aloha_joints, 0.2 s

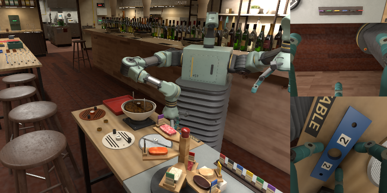R joints 91 27 -112 120 -125 84 -81, 389 -91 791, 0 1 -100, 88 -47 0, 64, tips 0 -39 143, 35 21 142, -34 21 142. L joints 127 44 -108 71 -119 135 -115, 527 365 1140, 0 0 -100, 0 -100 0, 142, tips 0 82 147, 71 -41 147, -71 -41 147. Torso joints 305. Base. Camera 1375 259 1411, -82 -43 -37, -46 89 0
[2.210, 0.774, -1.880, 1.233, -2.078, 2.361, -2.010, 1.00, 0.000, 0.082, 0.147, 0.071, -0.041, 0.147, -0.071, -0.041, 0.147, 1.591, 0.466, -1.955, 2.100, -2.176, 1.462, -1.410, 0.45, 0.000, -0.039, 0.143, 0.035, 0.021, 0.142, -0.034, 0.021, 0.142, 0.305, 0.000, 0.000, 0.000]

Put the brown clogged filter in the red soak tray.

[2.210, 0.774, -1.880, 1.233, -2.078, 2.361, -2.010, 1.00, 0.000, 0.082, 0.147, 0.071, -0.041, 0.147, -0.071, -0.041, 0.147, 1.591, 0.464, -1.957, 2.100, -2.180, 1.463, -1.407, 0.44, 0.000, -0.040, 0.141, 0.034, 0.020, 0.142, -0.035, 0.020, 0.142, 0.305, 0.000, 0.000, 0.000]
